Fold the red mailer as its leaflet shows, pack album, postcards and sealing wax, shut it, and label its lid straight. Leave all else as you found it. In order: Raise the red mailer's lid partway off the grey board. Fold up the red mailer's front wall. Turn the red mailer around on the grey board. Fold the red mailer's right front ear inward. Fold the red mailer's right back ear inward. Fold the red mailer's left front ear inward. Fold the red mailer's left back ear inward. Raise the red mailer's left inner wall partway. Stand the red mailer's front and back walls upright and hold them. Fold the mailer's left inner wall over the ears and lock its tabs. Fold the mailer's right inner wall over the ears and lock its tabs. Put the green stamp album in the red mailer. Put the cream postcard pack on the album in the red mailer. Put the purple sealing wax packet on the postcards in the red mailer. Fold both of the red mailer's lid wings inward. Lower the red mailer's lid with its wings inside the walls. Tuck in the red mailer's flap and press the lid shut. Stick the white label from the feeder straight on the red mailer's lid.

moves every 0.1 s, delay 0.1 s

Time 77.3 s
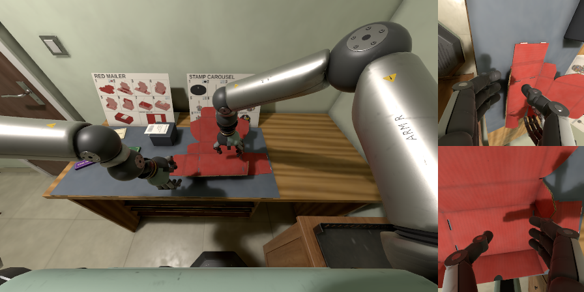C549 R508632358508599514600492501063t500459645i523540647m500539646r477540647e557522314 L454626324520589542498458591036t500528645i523474647m500474647r477474646e372533285 E500548

hold
hold
R501499498 L502500500
hold
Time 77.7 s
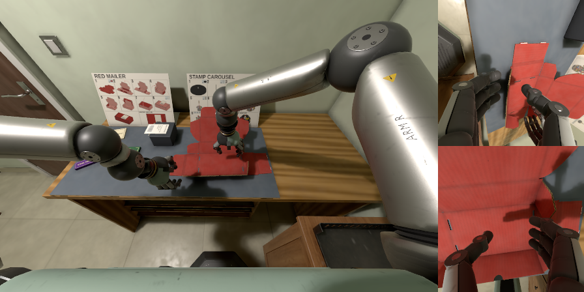C549 R508632358508599514600492501063t500459645i523540647m500539646r477540647e557522314 L454626324520589542498458591036t500528645i523474647m500474647r477474646e372532285 E500548

hold
hold
hold
R501510498 L502508501
R501522498 L502517504
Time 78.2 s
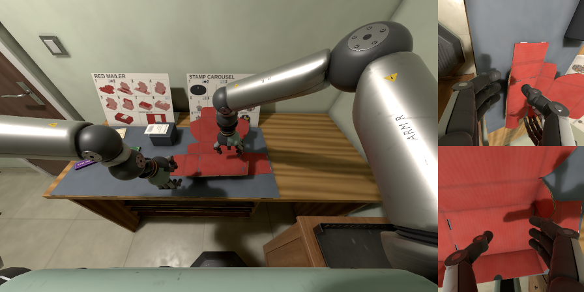C549 R508632358508599514600492501063t500459645i523540647m500539646r477540647e558522314 L454626324520589542498458591036t500528645i523474647m500474647r477474646e372532286 E500548

R501527498 L502519507
R501525498 L503516509
R501519497 L504515508
R501511498 L504514508
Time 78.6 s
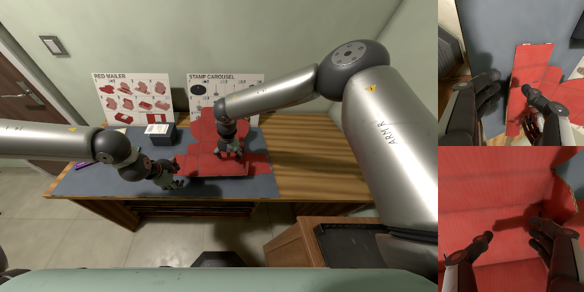C549 R508641358508599514600492501063t500459645i523540647m500539646r477540647e556529316 L455633326520589542498458591036t500528645i523474647m500474647r477474646e373537289 E500548

R501508499 L503514508
R501510499 L502513510499500499500
R502510499 L502506518496499499500e507498507
Rt500497501 L501499526493499500500
